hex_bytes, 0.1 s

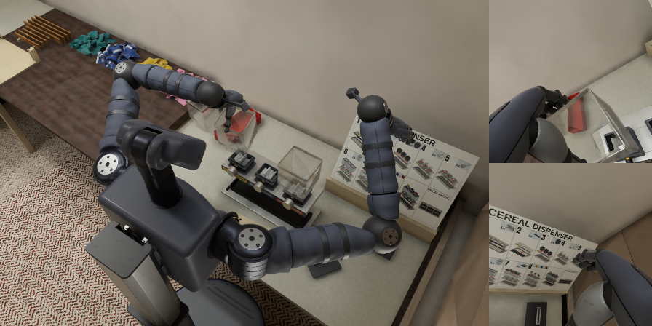R 374 881 755, 0 100 -4, 90 2 44, 96, tips 15 -19 119, 21 112 120, 4 113 121, -13 113 118, -28 110 98. L -79 912 924, -2 100 5, -44 4 -90, 96, tips 16 11 123, 21 -100 125, 4 -99 125, -12 -100 122, -28 -94 107. Base. Camera 1337, -4 78 62, 100 5 0

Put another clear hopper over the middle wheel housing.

80080080080080080000080080080080080080080080080080080080080080080091E83C7E580F809871286800800800800800800800800800800800800800800800800800800
